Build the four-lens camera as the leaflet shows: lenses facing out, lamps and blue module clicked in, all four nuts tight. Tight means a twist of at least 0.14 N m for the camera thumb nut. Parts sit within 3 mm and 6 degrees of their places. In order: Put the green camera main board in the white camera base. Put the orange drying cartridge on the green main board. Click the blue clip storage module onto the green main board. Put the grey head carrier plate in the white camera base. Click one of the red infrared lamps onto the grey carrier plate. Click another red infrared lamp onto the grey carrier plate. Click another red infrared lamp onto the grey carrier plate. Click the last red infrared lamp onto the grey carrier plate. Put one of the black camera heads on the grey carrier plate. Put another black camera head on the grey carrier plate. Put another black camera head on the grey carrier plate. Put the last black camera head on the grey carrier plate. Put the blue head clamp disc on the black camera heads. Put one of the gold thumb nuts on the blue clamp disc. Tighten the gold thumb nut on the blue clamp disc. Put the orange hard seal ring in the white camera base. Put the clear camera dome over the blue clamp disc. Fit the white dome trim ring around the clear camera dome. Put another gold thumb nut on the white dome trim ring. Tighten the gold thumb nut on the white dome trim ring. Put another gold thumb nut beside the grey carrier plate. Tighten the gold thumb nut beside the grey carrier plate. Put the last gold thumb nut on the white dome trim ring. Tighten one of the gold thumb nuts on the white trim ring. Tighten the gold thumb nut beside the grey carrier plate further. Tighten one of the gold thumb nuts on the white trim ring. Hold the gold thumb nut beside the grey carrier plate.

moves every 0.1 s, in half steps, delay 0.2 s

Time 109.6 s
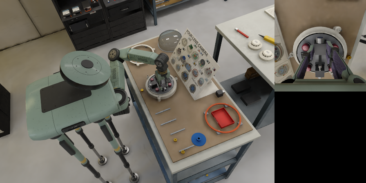C552 R504802488500600500406500465033e428764530

hold
R500500500500500500510
R500500500500500500507
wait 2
R500490500
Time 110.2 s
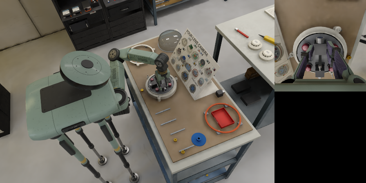C552 R504802488500600500406500465043e428764530

R501470498
R514460481500492500500
R538464449501476498500
R562476427501464496503
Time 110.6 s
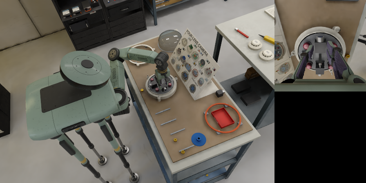C552 R504798487500600500406500465040e428763530

R576488423502456494500e584450471
R581496426501450490506e601486478
R585500425502448488500e611502477
R587502428503448489500e610496466
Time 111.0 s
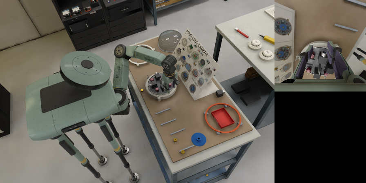C552 R518794473503600502420503441044e442751524

R587500428505448489500e611498458
R592500432505446489504e614504449
R593506442507446490500e605506442
R602508453507444492500e596494431
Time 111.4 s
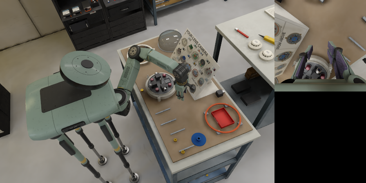C552 R536793457508599507448510415047e466751517

R607510470507446492500e582488429
R611514492506446493500
R611518513506448495500
R607520526506454495500
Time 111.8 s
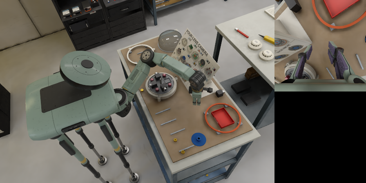C552 R560795449508598516491517402050e490749499

R602520535506458495500
R596522542505464497500
R582522546503474497500
R567524549503482497500
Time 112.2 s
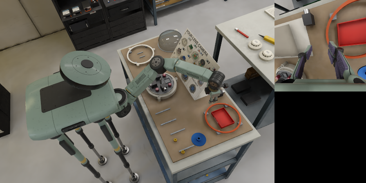C552 R582799455503598521521520404050e502753486

R555522552
R544522549
R532518539
R520512529
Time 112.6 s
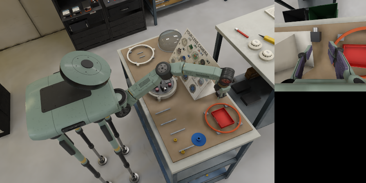C552 R593803464502598522529521407050e507757481

R511506514
hold
R499500502500500500500
R499500502
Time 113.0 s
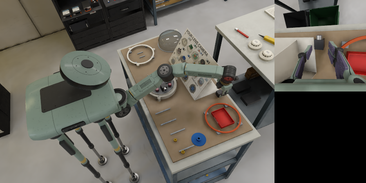C552 R596805468502597523529521407050e509760479

hold
R500506500
R499514504
R500522508
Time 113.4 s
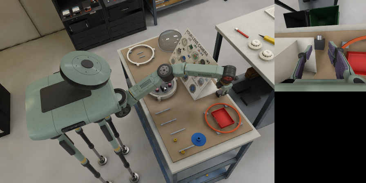C552 R596805468502597522529521407050e509760479

R499528510
R499528510
R500522508
R498516506
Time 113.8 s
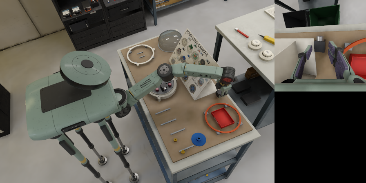C552 R596810470502597522529521407050e509762482

hold
hold
hold
R500500500500498500474
